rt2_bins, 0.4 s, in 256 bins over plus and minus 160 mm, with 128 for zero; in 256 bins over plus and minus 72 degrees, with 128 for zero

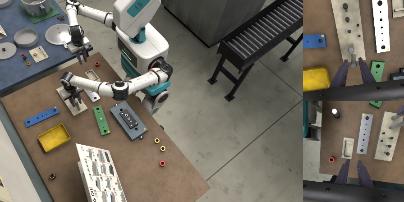R 360 -200 181, 0 0 -100, 100 1 0, 25. L 532 9 98, 0 0 -100, -100 -1 0, 34. Base. Camera 693 858 1453, -35 -38 -86, -80 59 7

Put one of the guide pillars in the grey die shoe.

0 128 128 128 128 128 128 206 128 128 128 128 128 128 232 128 128 128
